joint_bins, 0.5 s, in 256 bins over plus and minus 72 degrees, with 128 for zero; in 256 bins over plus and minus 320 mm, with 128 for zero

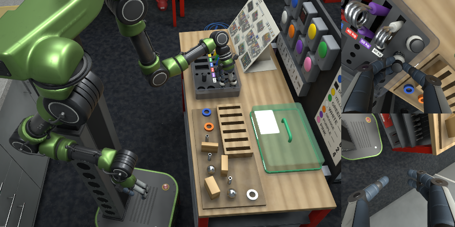R joints 3 -50 138 0 -108 0, 170 -225 957, 35 -2 -94, 94 -4 35, 40, tips 0 -29 145, 12 28 146, -12 28 146. L joints 41 5 98 36 -96 105, 431 459 955, -5 4 -100, 76 -65 -7, 14, tips 0 16 145, 12 -15 147, -12 -15 146. Torso joints 768. Base. Camera 468 -673 2077, -18 60 -78, 98 21 -6

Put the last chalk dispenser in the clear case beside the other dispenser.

128 128 128 128 128 128 80 128 128 128 128 128 128 128 128 128 128 128 128 128 128 128 45 128 134 130 128 123 130 128 123 130 128 128 128 128
